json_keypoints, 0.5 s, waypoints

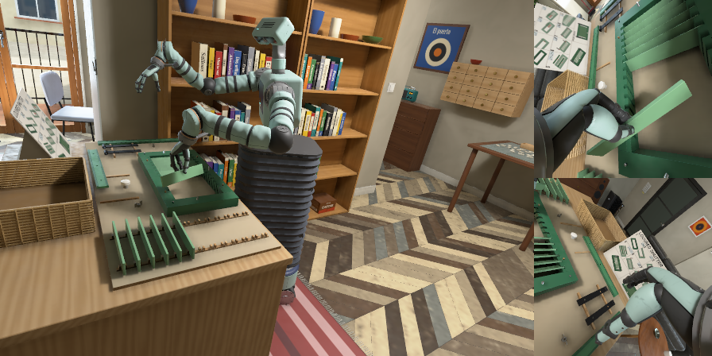R 613 -25 301, 0 0 -100, 70 72 0, 81, tips 13 -10 103, 18 89 104, 3 90 105. L 399 452 123, -21 23 -95, -85 43 30, 1, tips 11 -30 104, 19 -43 106, 5 -45 105. Base. Camera 275 1520 600, -15 -90 -40, -99 11 13
{"right": {"points": [613.5, -24.2, 420.9, 578.3, -60.6, 301.0, 648.3, 11.6, 300.7], "thumb": [12.7, -10.4, 103.3], "index": [17.8, 89.1, 104.2], "middle": [3.4, 89.7, 105.3]}, "left": {"points": [424.7, 424.0, 237.1, 390.2, 456.2, 126.3, 408.2, 447.2, 120.0], "thumb": [11.4, -30.2, 104.1], "index": [19.2, -42.6, 105.6], "middle": [4.5, -45.4, 104.9]}, "base": [0.0, 0.0, 0.000]}

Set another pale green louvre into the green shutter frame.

{"right": {"points": [613.4, -24.2, 420.5, 578.1, -60.5, 300.6, 648.1, 11.8, 300.4], "thumb": [12.6, -10.3, 103.3], "index": [17.8, 89.0, 104.3], "middle": [3.4, 89.6, 105.3]}, "left": {"points": [455.3, 256.1, 208.3, 417.2, 321.3, 114.5, 427.0, 307.8, 103.3], "thumb": [14.4, -43.8, 99.3], "index": [18.9, -38.6, 102.9], "middle": [4.9, -41.9, 102.9]}}
